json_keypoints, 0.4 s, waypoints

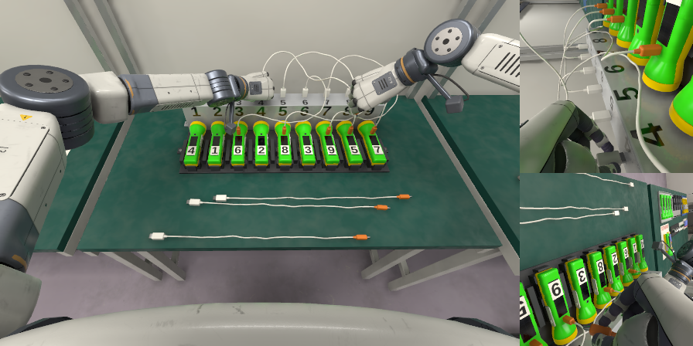R 610 -254 201, 56 -1 -83, -34 91 -24, 0, tips 15 36 125, 16 59 126, 7 45 63, -10 43 56, -22 42 51. L 765 -2 132, 80 -1 -60, -3 100 -7, 4, tips 14 -34 124, 15 -60 126, 7 -45 62, -10 -43 56, -22 -41 51. Base. Head 0 55. Camera 120 2 605, 57 0 -82, 0 -100 0
{"right": {"points": [542.4, -252.5, 300.0, 613.4, -262.9, 203.3, 606.5, -244.4, 198.4], "thumb": [15.1, 36.5, 124.5], "index": [15.7, 58.7, 125.6], "middle": [6.8, 45.0, 63.2], "ring": [-10.4, 43.0, 55.9], "little": [-22.0, 41.9, 51.3]}, "left": {"points": [669.5, -0.6, 204.3, 764.8, 9.4, 131.2, 765.6, -14.1, 132.8], "thumb": [14.0, -34.2, 124.2], "index": [15.4, -60.2, 125.8], "middle": [6.7, -45.3, 62.5], "ring": [-10.5, -42.6, 55.8], "little": [-22.1, -41.5, 50.8]}, "base": [0.0, 0.0, 0.000], "head": [0.001, 0.961]}

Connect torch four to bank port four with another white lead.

{"right": {"points": [543.8, -253.9, 299.3, 614.7, -264.0, 202.4, 607.9, -245.8, 197.6], "thumb": [15.6, 46.4, 121.6], "index": [16.8, 49.6, 122.6], "middle": [6.7, 45.0, 63.2], "ring": [-10.1, 42.5, 56.0], "little": [-21.5, 41.5, 51.4]}, "left": {"points": [675.4, 1.2, 204.9, 768.7, 9.5, 129.1, 769.4, -10.5, 130.5], "thumb": [18.6, -52.2, 118.2], "index": [18.5, -41.5, 119.1], "middle": [6.6, -44.8, 63.2], "ring": [-10.7, -42.8, 55.6], "little": [-21.4, -40.7, 51.5]}}
